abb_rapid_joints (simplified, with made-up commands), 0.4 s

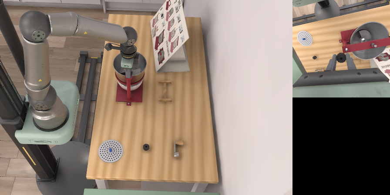R joints -7 5 18 119 -2 57 -148, 397 158 257, 0 0 -100, 11 99 0, 29. Torso joints 521. Base. Camera 464 -736 1350, 1 57 -82, 100 2 3
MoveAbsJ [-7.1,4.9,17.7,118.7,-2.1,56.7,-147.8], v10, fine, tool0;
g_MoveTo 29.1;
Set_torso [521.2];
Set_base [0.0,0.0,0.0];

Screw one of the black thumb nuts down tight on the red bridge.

MoveAbsJ [-9.3,6.3,19.3,118.8,-2.7,55.4,-145.0], v80, fine, tool0;
g_MoveTo 21.1;
